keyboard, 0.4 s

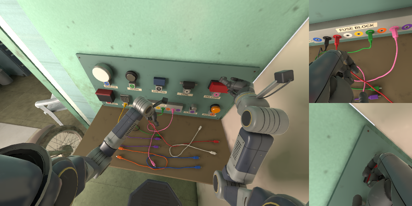R 297 284 379, -37 13 92, 90 27 33, 24, tips 16 20 106, 16 74 107, 7 44 74, -10 40 66, -21 39 60. L 15 599 359, 36 89 -27, 19 -35 -92, 25, tips 16 -19 106, 17 -75 108, 6 -43 74, -10 -41 66, -22 -39 60. Base. Camera 757, 0 76 65, 100 0 0

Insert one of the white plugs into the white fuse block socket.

L> d88 f22 s11 i7 e4
